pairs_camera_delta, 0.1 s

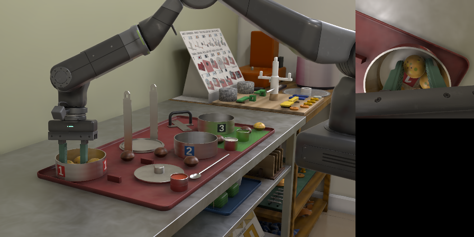R -258 124 1073, -1 100 7, -100 -1 5, 37. Base. Camera 406, 0 -97 -24

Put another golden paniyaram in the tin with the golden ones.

position x=+0 y=+0 z=+1 rotation rx=-0.3 ry=+0.6 rz=+0.2 grip=+6 | base forward=+0 left=+0 turn_left=+0.0
